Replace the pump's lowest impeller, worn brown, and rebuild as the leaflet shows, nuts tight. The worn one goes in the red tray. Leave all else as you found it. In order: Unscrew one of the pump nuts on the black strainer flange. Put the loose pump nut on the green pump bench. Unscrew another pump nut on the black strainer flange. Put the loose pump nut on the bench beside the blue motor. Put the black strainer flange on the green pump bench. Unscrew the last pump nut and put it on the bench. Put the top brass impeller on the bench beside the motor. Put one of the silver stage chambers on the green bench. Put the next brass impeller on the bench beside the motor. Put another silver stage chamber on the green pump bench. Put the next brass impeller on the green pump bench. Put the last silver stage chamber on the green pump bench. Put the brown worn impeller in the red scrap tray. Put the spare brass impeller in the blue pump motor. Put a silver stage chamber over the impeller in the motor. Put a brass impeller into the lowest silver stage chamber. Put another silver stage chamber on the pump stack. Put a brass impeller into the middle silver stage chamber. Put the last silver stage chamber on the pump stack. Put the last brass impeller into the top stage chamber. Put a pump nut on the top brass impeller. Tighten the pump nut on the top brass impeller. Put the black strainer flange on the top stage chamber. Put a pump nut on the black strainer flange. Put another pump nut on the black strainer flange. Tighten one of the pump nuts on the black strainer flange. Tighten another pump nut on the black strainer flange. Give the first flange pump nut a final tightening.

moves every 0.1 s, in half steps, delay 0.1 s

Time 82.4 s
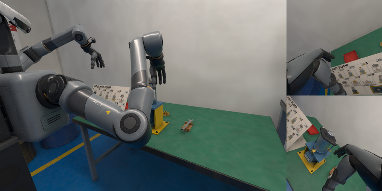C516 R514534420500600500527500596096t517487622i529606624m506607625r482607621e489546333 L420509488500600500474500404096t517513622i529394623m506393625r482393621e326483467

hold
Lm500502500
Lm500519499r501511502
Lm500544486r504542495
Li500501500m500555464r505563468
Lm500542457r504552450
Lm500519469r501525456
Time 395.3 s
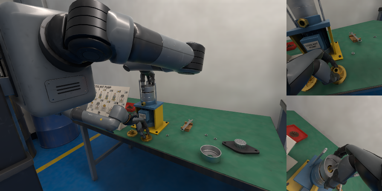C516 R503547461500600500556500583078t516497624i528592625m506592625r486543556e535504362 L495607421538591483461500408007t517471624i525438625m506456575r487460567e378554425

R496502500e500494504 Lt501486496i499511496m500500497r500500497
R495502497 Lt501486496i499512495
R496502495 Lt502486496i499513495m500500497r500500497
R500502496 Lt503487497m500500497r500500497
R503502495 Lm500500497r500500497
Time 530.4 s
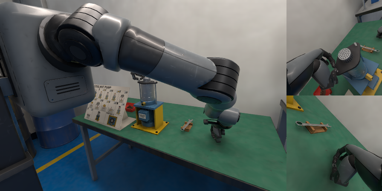C516 R589615408500600500528500596001t517533607i525557608m506545564r486542556e539517327 L490536469499600500413499450000t516465607i525442609m506455564r486458557e381471469

L504502500498578499500
L504502500498560499500t502496498i500504498
L504500500500532500500t500499500i500501500
L503502499500496500500t500501500i500499500
L502502501500458500500t500502500i500498500
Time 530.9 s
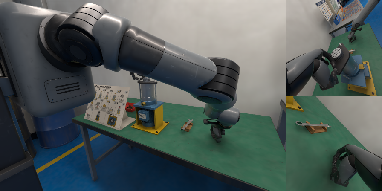C516 R589615408500600500528500596001t517533607i525557608m506545564r486542556e539517327 L491536469500600500400500500000t516466608i525442609m506455564r486458557e378469468

L500502500500434500500t500502500i500496500
L498500499500420500500t500502500m500500501r500500501
L498502499500406500500m500501505r500501504
L498500499500394500500t501501500m500501507r500501505
L498500499500386500500m500501507r500501505e578506503
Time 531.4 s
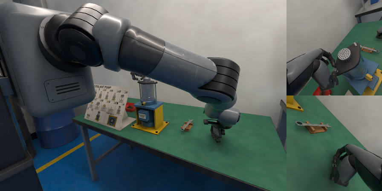C516 R589615408500600500528500596001t517533607i525557608m506545564r486542556e539517327 L490536469500600499424500435004t516468607i525439609m506456567r487458559e380472469

L499500497500384500500m500500506r500501505
L499500497499384502500r500501505e605506489
L499500497501384503500t500496500i499504500m500499503e609500480
L501502494500384504500t500495500i499505500r500500502e607472467
L500500493501398503500i499505500m500500501e590454461
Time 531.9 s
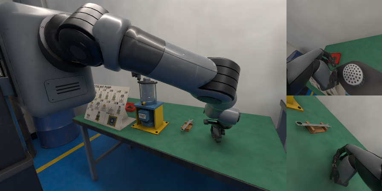C516 R589615408500600500528500596001t517533607i525557608m506545564r486542556e539517327 L490536468501600499522499403002t517467607i525440609m506456574r487460566e404473467

L500498496501442503500t500501500i500501499
Lt501499499i500503498m500500499r500500499
L498500499499502502500t501498498i500504497m500500497r500500497
L498500499499518502500t501496498i500506497
L500500500500558500500t500495498i499506497m500500497r500500497
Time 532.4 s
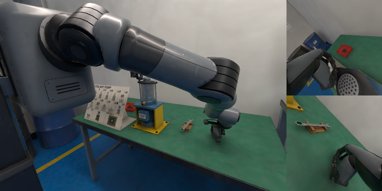C516 R590615408500600500528500596001t517533607i525557608m506545564r486542556e539517327 L490536468501600500554500416000t518465607i525442609m506456573r487460565e416468462

L501500503500596500500t500496498m500500497r500500497e426480521
L500500504500612500500m500500497
L502500504500614500500m500500497r500500497
L502500504502614501500t501494498i499506497m500500497r500500497e401496512
L502500504502614501500t502493497i500507496m500500497
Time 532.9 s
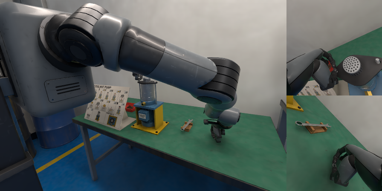C516 R589615408500600500528500596001t517533607i525557608m506545564r486542556e539517327 L490536469500600499466499406000t517466607i525442609m506456569r487460560e397465467

L503500502500612500500m500500497r500499498
L503500502498606499500m500500497r500499498e441496497
L503500502499590497500
L503500502501576498500m500499498r500499499
L503500502500568500500t502494497
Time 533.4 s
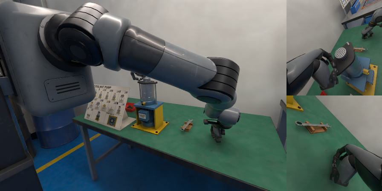C516 R589615408500600500528500596001t517533607i525557608m506545564r486542556e539517327 L490536469500600500404500473000t517465607i525442609m506456564r487459557e379464467

L503500502498546499500t501497499i500503499m500499500
Lt500501500i500499500m500501501r500501500e506494499
L502500501500482500500t500501500
L502500501500452500500t499502500i500497500e494506501
L498500499500436500500t500503500
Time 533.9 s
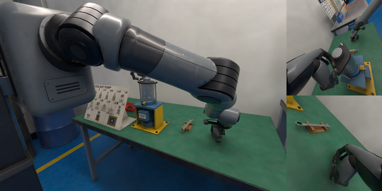C516 R589615408500600500528500596001t517533607i525557608m506545564r486542556e539517327 L491536469500600500401500489001t517467607i525442609m506456565r487459557e380462466

L497500501500424500500t500502500
L498502499500406500500t500501500i500499500m500500504r500501504
L498502499500392500500i500499500m500500506r500501505e556504504
L499500497500386500500m500501507r500500507
L499498497500384500500t501500500m500500506r500500506e596498493
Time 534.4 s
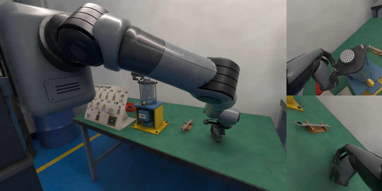C516 R589615408500600500528500596001t517533607i525557608m506545564r486542556e539517327 L490536469500600499442499418005t517469607i525439609m506456569r487460561e385465468

L500500496500384500500m500500504
L500500496501384503500t501495500i500505500m500499503r500500503e604504479
L500502493498384503500t500495500
L501500494498402503500i500505499e583492469
L500502496500448504500t500501500i500501499
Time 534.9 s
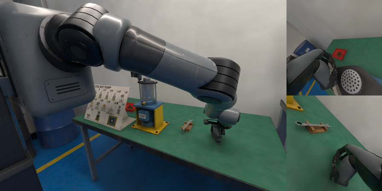C516 R589615408500600500528500596001t517533607i525557608m506545564r486542556e539517327 L490536468502600500544499410000t517466608i525442610m506456575r487460567e411467464

L500500496501484503500t501499499i500504498m500500499r500500499
Lt501496497i499507496m500500497r500500497
Lt501494497i499508496
L501500498499520502500m500500497r500500497
L500500500500564500500t501493497i500509495m500500497r500500497e454484514
